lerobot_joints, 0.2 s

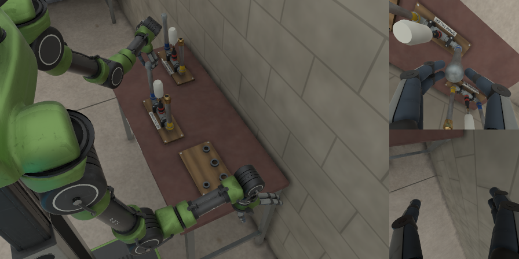R joints 0 8 92 0 -106 9, 582 -235 1008, 55 -11 -83, 82 -13 56, 126, tips 0 -75 146, 12 74 147, -12 74 147. L joints 41 33 59 -34 -86 -100, 497 649 1027, 5 -8 -100, -50 86 -9, 37, tips 0 29 145, 12 -25 147, -12 -25 147. Torso joints 830. Base. Camera 155 -636 2129, 26 58 -78, 90 -43 -1
{"right_j1.pos": 0.4, "right_j2.pos": 8.4, "right_j3.pos": 92.0, "right_j4.pos": 0.1, "right_j5.pos": -106.5, "right_j6.pos": 9.0, "right_grip.pos": 100, "right_thumb_x.pos": 0.0, "right_thumb_y.pos": -74.9, "right_thumb_z.pos": 145.6, "right_index_x.pos": 11.5, "right_index_y.pos": 73.7, "right_index_z.pos": 146.7, "right_middle_x.pos": -11.5, "right_middle_y.pos": 73.7, "right_middle_z.pos": 146.7, "left_j1.pos": 40.9, "left_j2.pos": 33.5, "left_j3.pos": 59.1, "left_j4.pos": -34.2, "left_j5.pos": -85.8, "left_j6.pos": -100.3, "left_grip.pos": 29, "left_thumb_x.pos": 0.0, "left_thumb_y.pos": 28.9, "left_thumb_z.pos": 144.6, "left_index_x.pos": 11.5, "left_index_y.pos": -25.2, "left_index_z.pos": 146.6, "left_middle_x.pos": -11.5, "left_middle_y.pos": -24.9, "left_middle_z.pos": 146.5, "t1.pos": 830.5, "forward.pos": 0.0, "left.pos": 0.0, "turn_left.pos": 0.0}

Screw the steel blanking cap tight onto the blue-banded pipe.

{"right_j1.pos": 0.4, "right_j2.pos": 8.4, "right_j3.pos": 92.0, "right_j4.pos": 0.1, "right_j5.pos": -106.5, "right_j6.pos": 9.0, "right_grip.pos": 100, "right_thumb_x.pos": 0.0, "right_thumb_y.pos": -74.8, "right_thumb_z.pos": 145.6, "right_index_x.pos": 11.5, "right_index_y.pos": 73.6, "right_index_z.pos": 146.8, "right_middle_x.pos": -11.5, "right_middle_y.pos": 73.6, "right_middle_z.pos": 146.8, "left_j1.pos": 41.2, "left_j2.pos": 41.3, "left_j3.pos": 45.4, "left_j4.pos": -31.9, "left_j5.pos": -102.1, "left_j6.pos": -65.6, "left_grip.pos": 30, "left_thumb_x.pos": 0.0, "left_thumb_y.pos": 28.5, "left_thumb_z.pos": 144.5, "left_index_x.pos": 11.5, "left_index_y.pos": -28.0, "left_index_z.pos": 146.7, "left_middle_x.pos": -11.5, "left_middle_y.pos": -27.7, "left_middle_z.pos": 146.5, "t1.pos": 830.5, "forward.pos": 0.0, "left.pos": 0.0, "turn_left.pos": 0.0}
